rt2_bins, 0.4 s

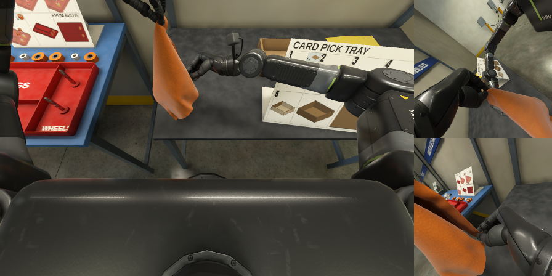R 462 70 176, -33 82 -47, 93 37 0, 0, tips 15 38 125, 21 52 126, 4 51 126, -13 50 122, -27 53 109. L 420 111 382, 12 -33 -93, 16 94 -31, 0, tips 18 -48 121, 21 -60 127, 4 -51 123, -13 -49 121, -27 -51 110. Base. Head 0 66. Camera 61 1 573, 39 0 -92, 0 -100 0

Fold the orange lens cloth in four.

0 128 128 128 128 128 128 255 131 148 118 126 118 123 129 123 125 128 127 128 128 127 128 128 128 128 128 128 128 255 128 128 128 128 128 128 128 128 128 128 128 128 128 128 128 128 128 128 128 128
